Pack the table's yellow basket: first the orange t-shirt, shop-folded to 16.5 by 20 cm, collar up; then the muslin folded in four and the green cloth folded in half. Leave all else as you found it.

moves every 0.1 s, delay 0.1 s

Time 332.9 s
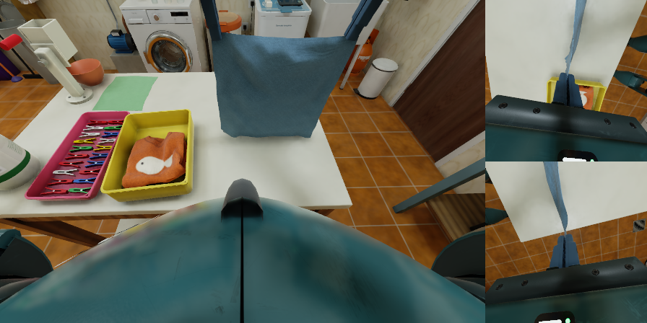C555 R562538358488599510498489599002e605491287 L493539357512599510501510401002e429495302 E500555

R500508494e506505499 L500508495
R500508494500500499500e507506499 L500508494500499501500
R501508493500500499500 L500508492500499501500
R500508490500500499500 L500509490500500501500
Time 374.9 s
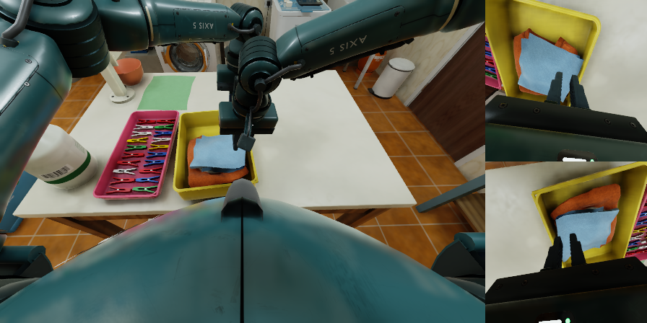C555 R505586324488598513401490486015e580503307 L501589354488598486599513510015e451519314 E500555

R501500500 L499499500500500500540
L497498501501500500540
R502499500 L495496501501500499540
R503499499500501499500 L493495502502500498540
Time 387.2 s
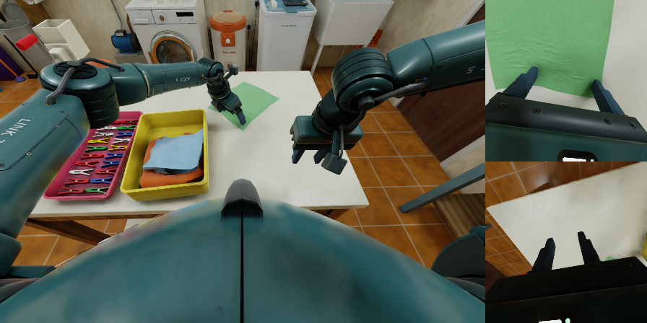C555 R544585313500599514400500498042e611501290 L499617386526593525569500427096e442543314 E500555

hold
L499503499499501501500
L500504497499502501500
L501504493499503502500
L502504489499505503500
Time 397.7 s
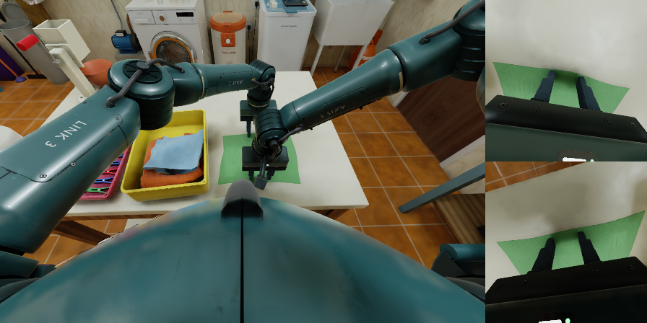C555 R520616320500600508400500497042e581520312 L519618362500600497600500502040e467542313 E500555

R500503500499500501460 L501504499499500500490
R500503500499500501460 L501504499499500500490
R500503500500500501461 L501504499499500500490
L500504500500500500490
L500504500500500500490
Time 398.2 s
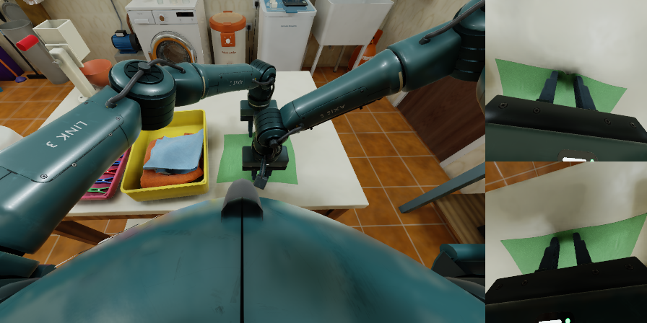C555 R520616320500600508400500497021e581520312 L519618361500600497600500502028e467542312 E500555

R500502500 L499503500499500500490
L499503500499500500491
R500503500 L500504499500500500495
L500504499500500500495
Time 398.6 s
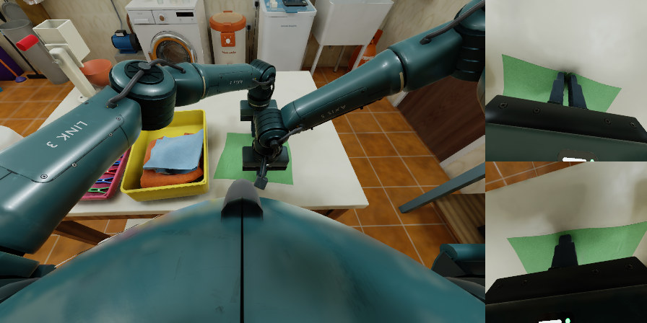C555 R520616320500600508400500497000e582520312 L519618361500600497600500502010e467542312 E500555

hold
hold
hold
L500503499
hold
hold
L500504499
hold
hold
hold
hold
hold
hold
hold
L500503499
hold
hold
L500504499
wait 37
R499499500499501500500
R498497500498502500500
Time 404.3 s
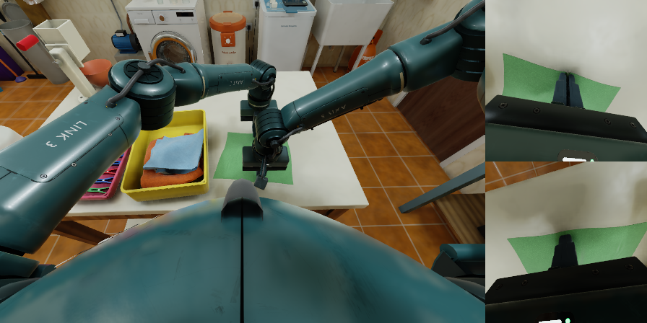C555 R520616320500600508400500497000e582520312 L519618362500600497600500502002e467542312 E500555

R497495500498502500500
R498494500498501500500
R499495500
hold
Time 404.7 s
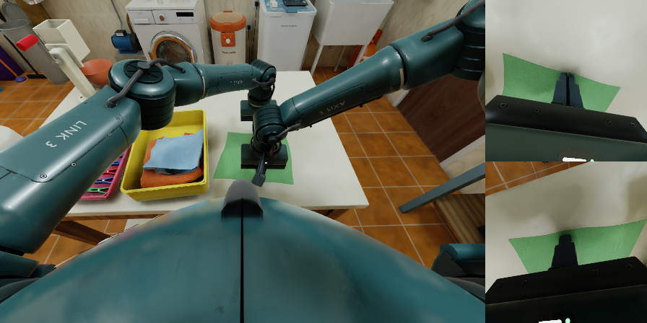C555 R519615319500600505400500500000e582519312 L519618361500600497600500502002e467541312 E500555

R500500500
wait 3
R497500500499501500540
R495499500498502500540
R493498500498502500540
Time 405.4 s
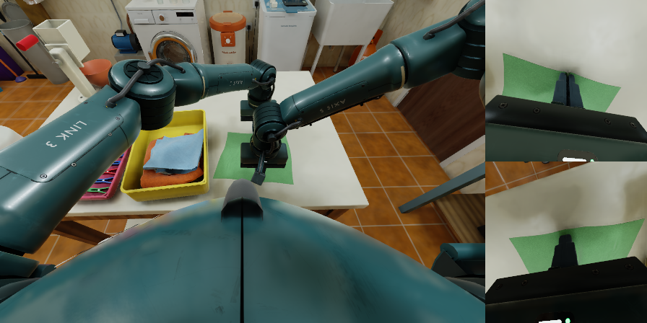C555 R519614319500600504400500500000e581519312 L519618361500600497600500502002e467541312 E500555

R492498500498502500535
R493499499497503500500
R496501500497503500500
R499502501
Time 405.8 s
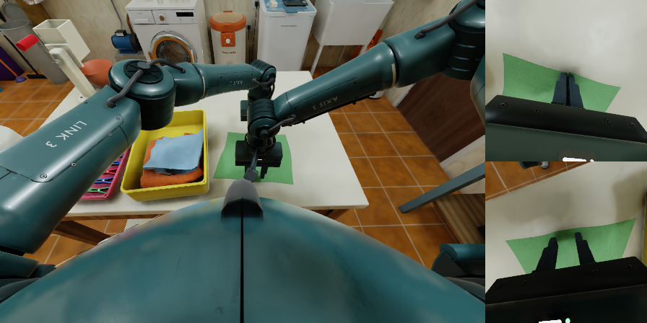C555 R516613319500600501400500504036e579520312 L519618361500600497600500502002e467541312 E500555

R500503500
R500504500
R500505500
hold
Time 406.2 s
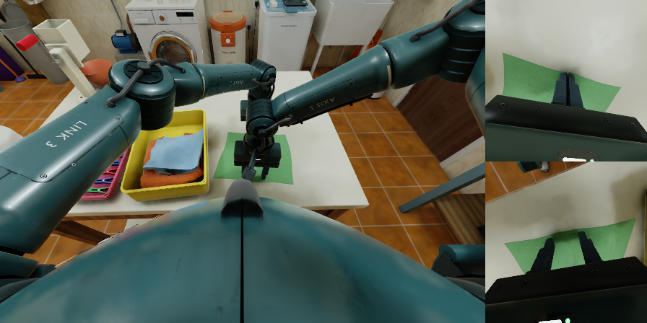C555 R515614319500600500400500505044e579521313 L519618361500600497600500502002e467541312 E500555

hold
hold
R500501501
R500502501
R500503500
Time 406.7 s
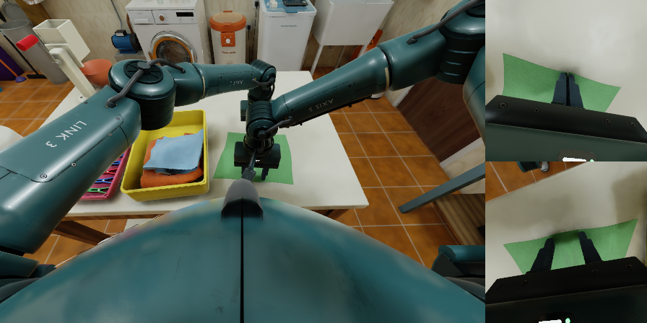C555 R515615319500600500400500505044e579521313 L519618361500600497600500502002e467541312 E500555

R500504500
R500504500
R500504501
R500503501
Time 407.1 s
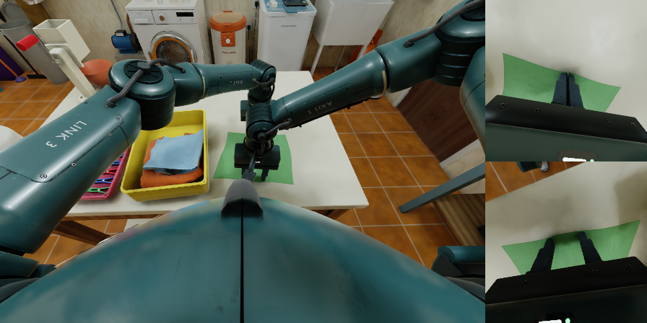C555 R515616319500600500400500505044e578522313 L519618361500600497600500502002e467541312 E500555

R500504500
hold
R500503500
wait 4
R500502500
R500502500500500500500
R501503500500500499500
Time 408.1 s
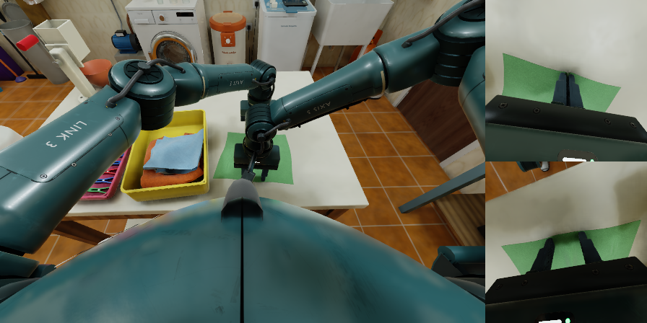C555 R515616319501600500400501505044e578522313 L519618362500600497600500502002e467542312 E500555

hold
R501502500499500499500
hold
R500503500
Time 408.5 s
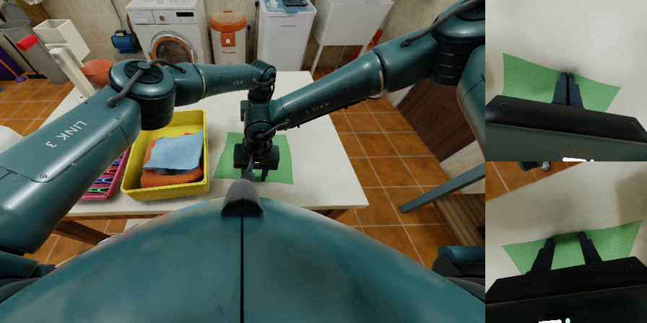C555 R515617319502600500400502505044e577522313 L519618362500600497600500502002e467542312 E500555

hold
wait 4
R501503500500500500490
R501503500500500500490
R501503500500500499490
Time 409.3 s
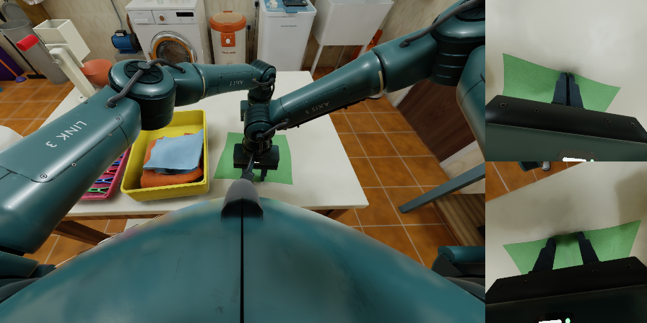C555 R515617319502600500400502505039e577522313 L519618362500600497600500502002e467542312 E500555

R500503500499500499490
R500503500499500500490
R501503500500500500490
R501503500500500500490
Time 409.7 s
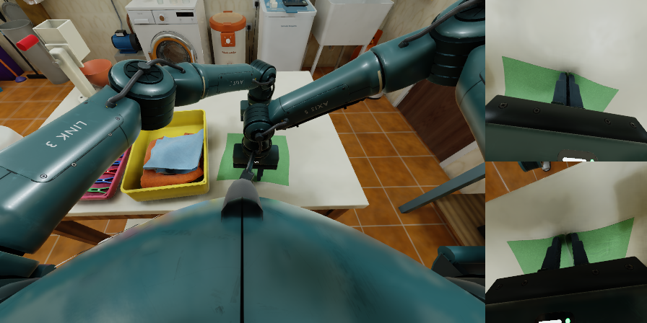C555 R515617319502600500400502506016e577522313 L519618362500600497600500502002e467542312 E500555

R501503500499500499493
R501503500499500499495
hold
hold
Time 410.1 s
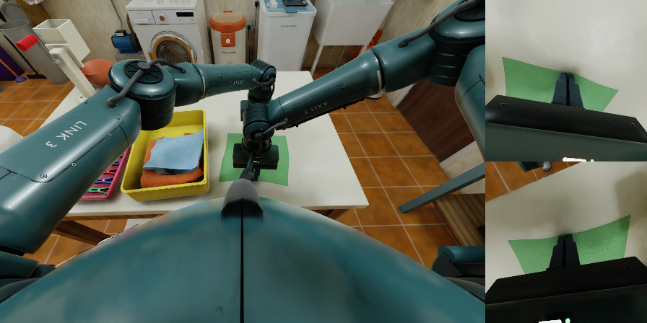C555 R515617319503600500400503506002e577522313 L519618362500600497600500502002e467542312 E500555

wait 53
R501502500500500500500 L500502499499501500500
R501501500 L499501499
R501498500 L499498500499502500500
R501495499500500501500 L499495500499503500500
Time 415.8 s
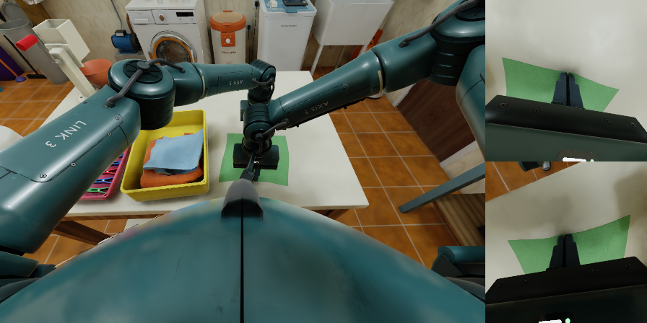C555 R515616319502600500400502506002e577522313 L519618361500600497600500501002e467541312 E500555

R501491500 L500491500500503500500
R501489500500500501500 L500488500500504500500
R501486500500500501500 L499485500500504500500
R501484500 L498484500499503499500
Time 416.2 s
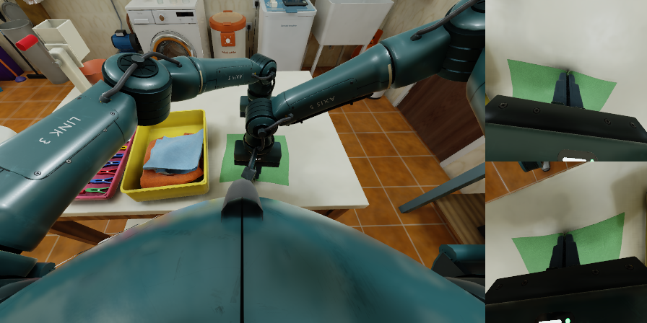C555 R516613319501600500400501506002e579520313 L519614361500600496600500496002e466539313 E500555

R501482500500499501500 L499483499
R502481500501498500500 L499481500500499500500
R503480500501497500500 L499480499500497500500
R502480500501497500500 L498479500500497500500
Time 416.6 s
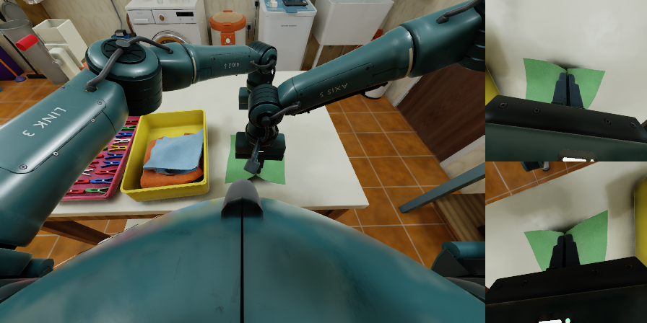C555 R516605319500600501400500504002e582516311 L518606361500600496600500495002e464535313 E500555

R502480500501498500500 L498480499500498500500
R502479499501498500500 L498479499500498500500
R503478500501497500500e505486494 L498479499499497500500
R502478500501497500500e505484493 L498478500499497500500
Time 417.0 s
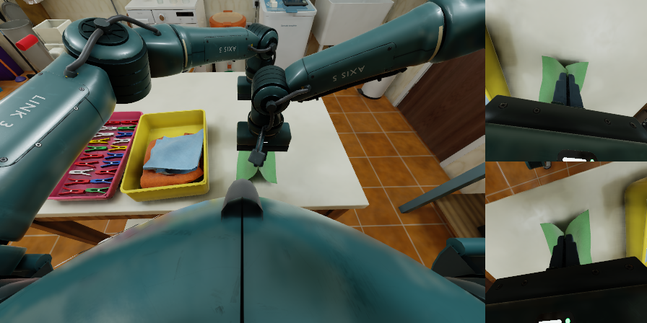C555 R517596319500600503400500500002e585511309 L517597361500600496600500499002e461530314 E500555

R501478499501497500500e505487494 L497478500500497500500
R501478499501497500500e506489494 L497477499500497500500
R501477500501497500500 L497477499500497500500
R501477499500497500500 L497477498500497500500
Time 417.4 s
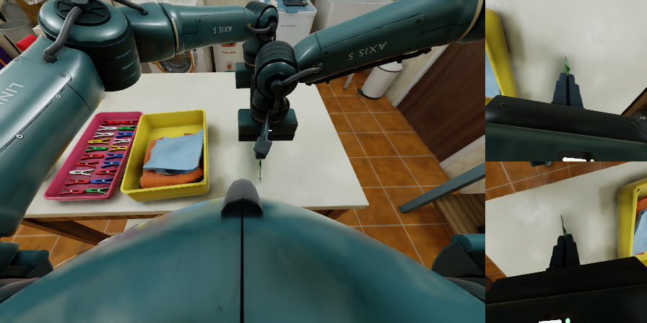C555 R518587318500600504400500496002e587506306 L516588361500600496600500504002e459524314 E500555

R501476499500496500500 L495476499500496500500
R501476499500496500500 L495476499500496500500
R501478500501497500500 L496477499500497500500
R501480500501497500500 L496480498499498500500
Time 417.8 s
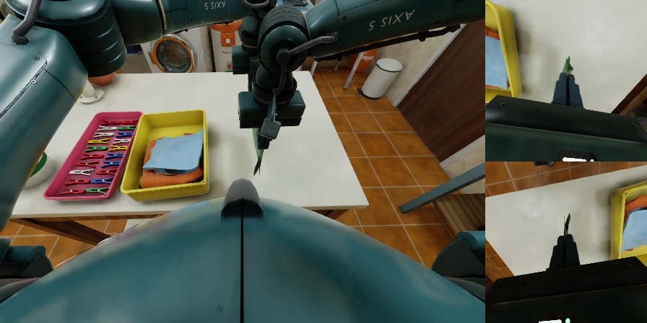C555 R518577318499600504400500490002e589502304 L514578360501600496600500509002e457519313 E500555

R500484499 L496483499499498500500
R500486500500498500500 L497487499500498500500
R500490500 L498491500
R500494500 L499494500500499500500
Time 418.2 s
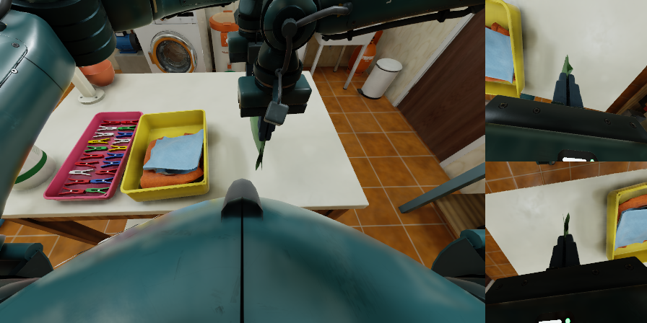C555 R518571318499600505401500488002e591499302 L513572360501600496599500511002e455515312 E500555

R500497500
L500499500
hold
hold
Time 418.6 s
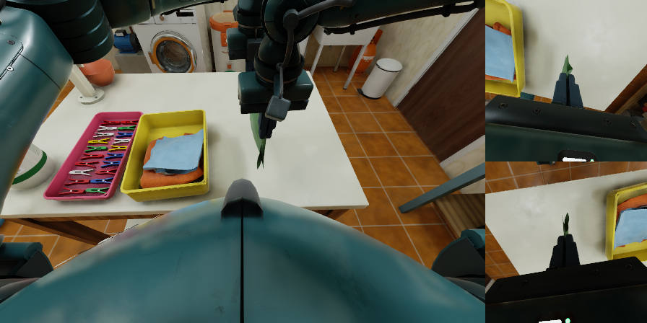C555 R518569318499600505401500487002e591499301 L512570360501600496599500512002e455514312 E500555

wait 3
B500503500
B500509500
B500517500
B499523500
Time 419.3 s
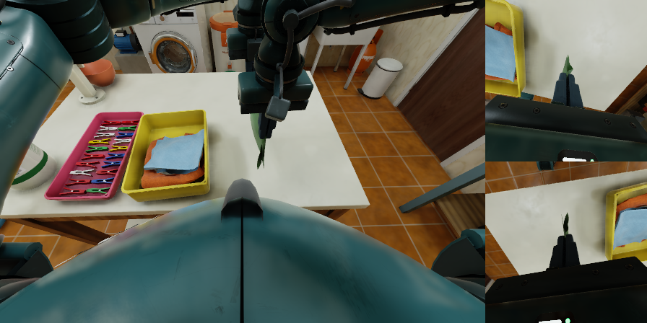C555 R518569318499600505401499487002e590499301 L512570360501600496599500512002e455514312 E500555

B499529500
B499532500
B499534500
B499535500
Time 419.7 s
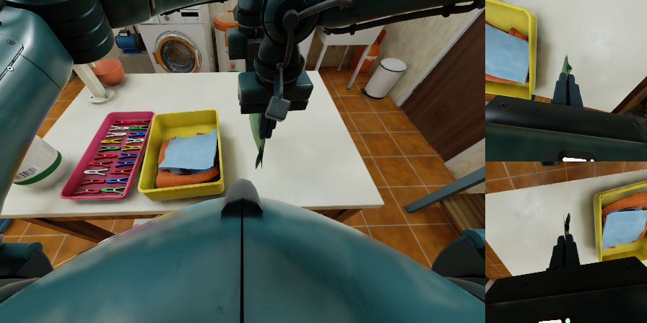C555 R518569318499600505401500487002e591499301 L512570360501600496599500512002e455514312 E500555

B499534501
B499531501
B499526500
B500520500
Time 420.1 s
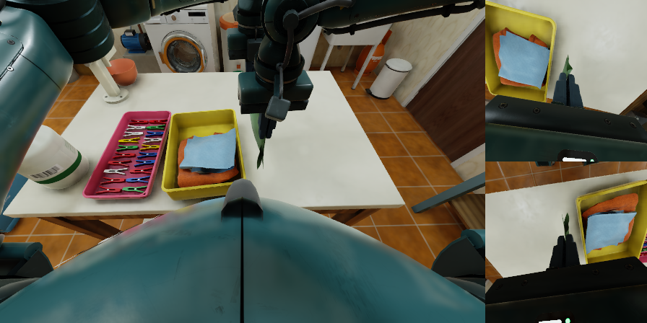C555 R518569318499600505401500487002e591499301 L512570360501600496599500512002e455514312 E500555

B500513500
B500506500
hold
hold
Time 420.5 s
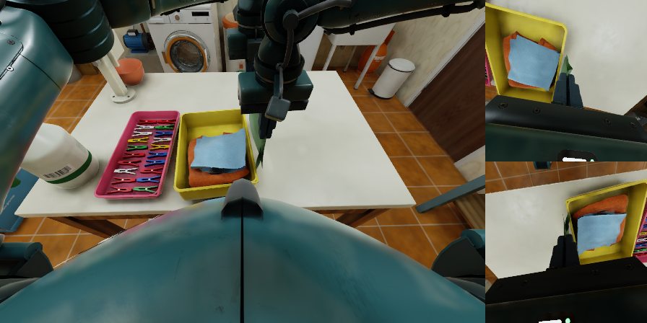C555 R518569318499600505401500487002e591499301 L513570360501600496599500512002e455514312 E500555

hold
hold
hold
hold
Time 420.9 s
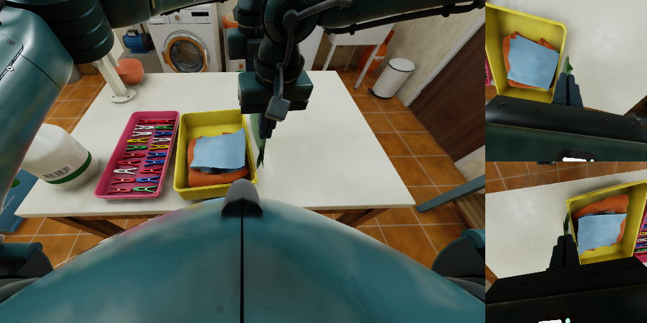C555 R518569318499600505401500487002e591499301 L512570360501600496599500512002e455514312 E500555

hold
hold
hold
hold
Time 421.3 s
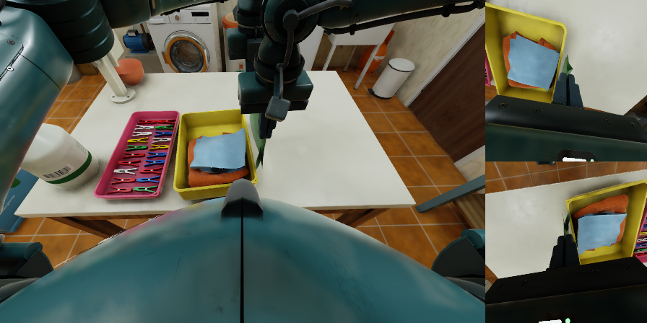C555 R518569318499600505401500487002e591499301 L512570360501600496599500512002e455514312 E500555

hold
R496499500 L497499499
R492499499 L492498499
R486498498501500500500 L486497498
R480497497 L481497498
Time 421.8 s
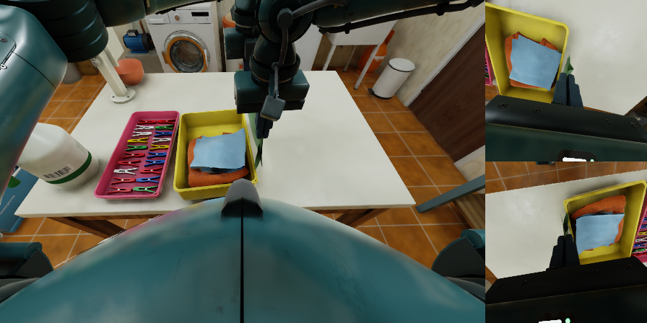C555 R516569317499600505401500487002e589498302 L510570360501600496599500512002e453514312 E500555

R474496497502500500500 L475496497
R469496497 L470496496499500500500
R467497497502500500500 L468497496
R468498497e469495504 L469499497
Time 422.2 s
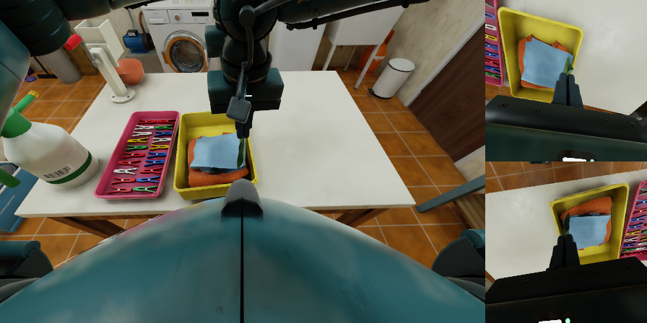C555 R505567316499600507401500487002e580497304 L500568358501600495599500512002e443512312 E500555

R468499497e470496503 L469500497
R468499497500500501500e470499502 L469501497
R469500497 L468502498
R471500498 L469503498
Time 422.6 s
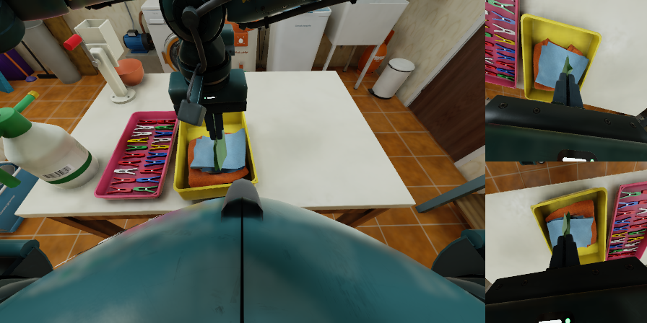C555 R492567315499600508401500487002e567496306 L486568357501600495599500512002e431511310 E500555

R473501498 L472503498
R475501498 L475504497
R478502498 L479506497
R480503498 L481507498
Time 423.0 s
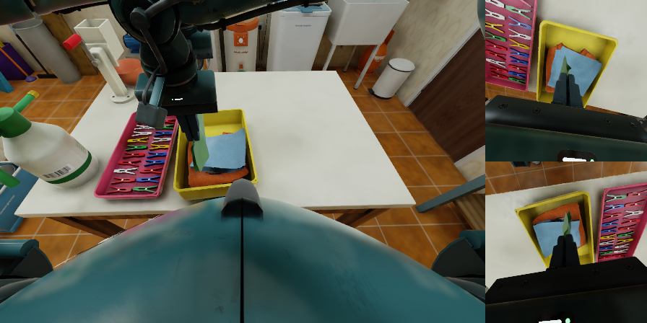C555 R480567314499600508401500487002e556497306 L475570356501600495599500512002e421512307 E500555

R482505498 L483510498
R485507498 L484511498
R488508498 L488511498
R492507498 L491509499
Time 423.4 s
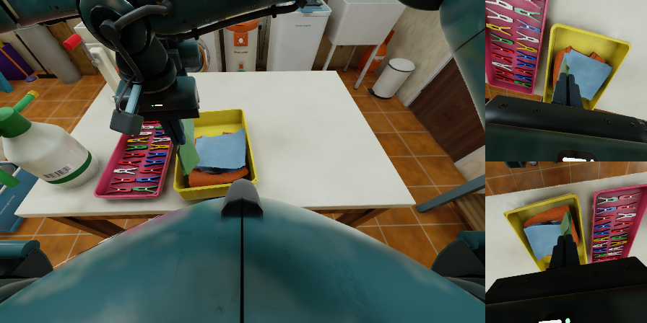C555 R473569314499600509401500487002e548499306 L468574356501600495599500512002e415514305 E500555

R495504499 L495507499
R497503500 L497505500
hold
L499501500
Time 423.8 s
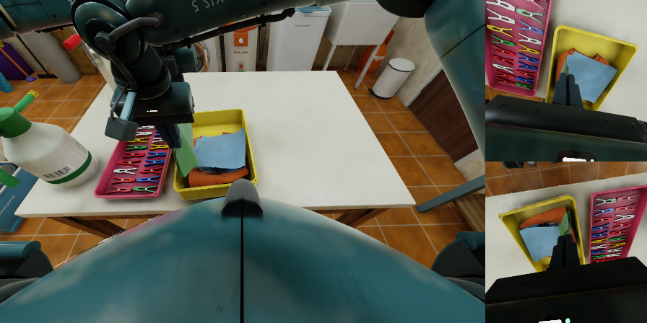C555 R471571313499600509401500487002e545501306 L466576355501600495599500512002e413515304 E500555

hold
hold
hold
hold
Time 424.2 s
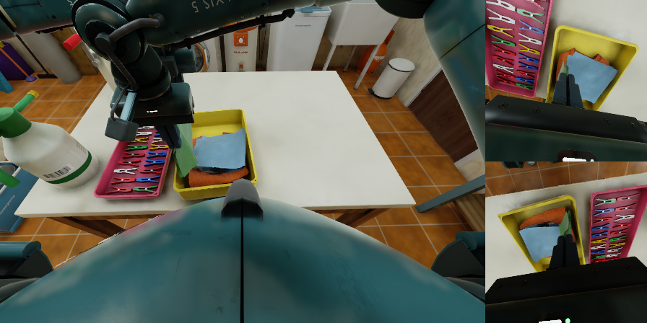C555 R471571313499600509401500487002e545501306 L466577355501600495599500512002e413515304 E500555

L501500500
hold
L501500500
hold
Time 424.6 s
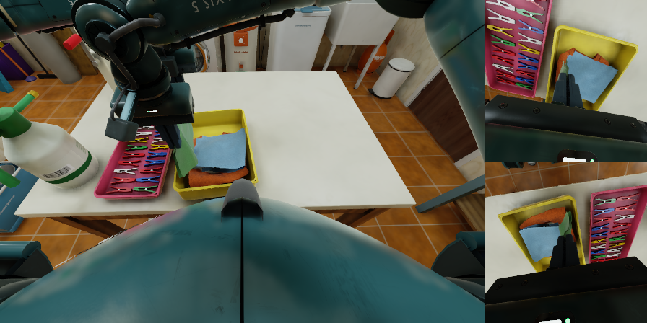C555 R471571313499600509401500487002e545501306 L466577355501600495599500512002e413515304 E500555

hold
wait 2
R499501500 L500501500
R500502500 L500502500
R500504500500500501500 L500505501500500501500
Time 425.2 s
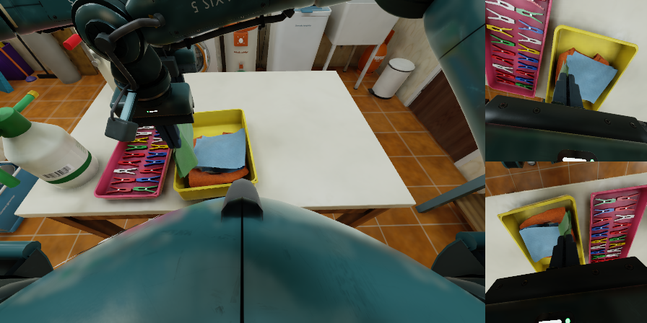C555 R471572313499600509401500487002e545501306 L466577355501600495599500512002e413515304 E500555

R501505501 L500506501500499502500
R501507501499500502500 L501508502
R502508501499500502500 L502509502500500502500
R503510501500500503500 L503511502499500503500
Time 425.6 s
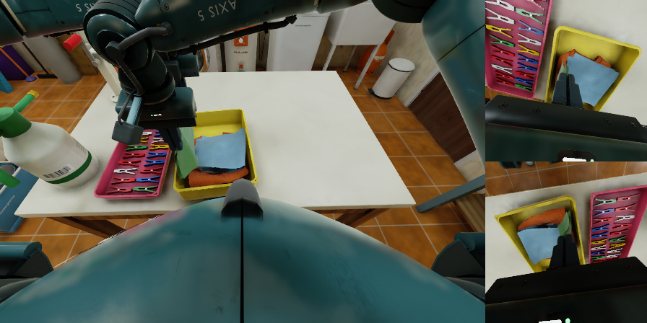C555 R471574314497600508401498487002e546502307 L466580356499600495599502513002e414516305 E500555

R504511501500500503500 L504513501499500503500
R506512501499500504500 L505514501499500504500
R507513502499500504500e512503504 L506514502500500504500
R509513502499500504500 L509513502500500505500
